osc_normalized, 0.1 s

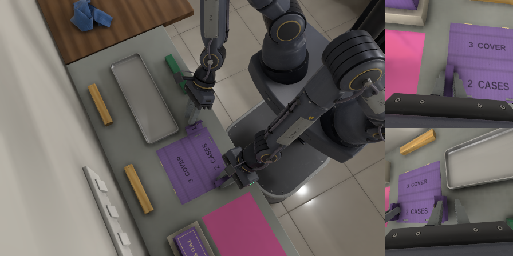R 430 -191 47, 56 20 -81, -19 -91 -36, 25. L 477 32 17, 51 -10 -86, -20 -98 0, 15. Base. Camera 678 135 1021, -22 -28 -93, -78 62 0

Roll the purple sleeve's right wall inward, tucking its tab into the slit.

[0.015, 0.053, -0.040, -0.059, 0.016, 0.000, 0.54, 0.000, 0.000, 0.000, 0.000, 0.000, 0.000, 0.79, 0.000, 0.000, 0.000]
